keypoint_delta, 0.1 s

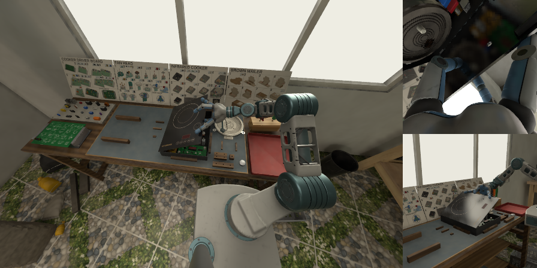R -21 550 517, -97 22 12, -22 -97 3, 39, tips 0 -34 161, 123 0 139, 0 23 158, -122 0 140. Base. Head 3 55. Camera 763, 0 82 57, 100 0 0

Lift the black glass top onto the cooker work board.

R494488500491475501502501499t500530489i502500498m500500500r496500496 B500500500 E500499
